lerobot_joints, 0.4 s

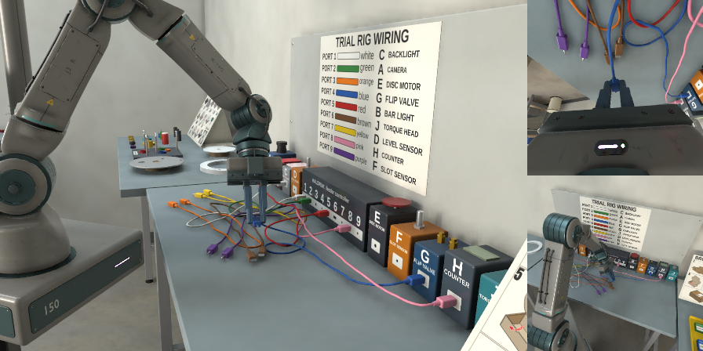R joints -39 23 1 113 -36 57 127, 461 186 939, 22 -45 -87, 90 44 0, 15. Torso joints 474. Base. Camera 768 -618 1237, -33 91 -24, 94 34 0
{"j1.pos": -38.5, "j2.pos": 23.1, "j3.pos": 0.6, "j4.pos": 113.2, "j5.pos": -35.9, "j6.pos": 56.7, "j7.pos": 126.6, "grip.pos": 13, "t1.pos": 474.2, "forward.pos": 0.0, "left.pos": 0.0, "turn_left.pos": 0.0}

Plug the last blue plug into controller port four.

{"j1.pos": -39.5, "j2.pos": 22.5, "j3.pos": 5.8, "j4.pos": 115.2, "j5.pos": -46.2, "j6.pos": 46.0, "j7.pos": 112.5, "grip.pos": 0, "t1.pos": 473.7, "forward.pos": 0.0, "left.pos": 0.0, "turn_left.pos": 0.0}
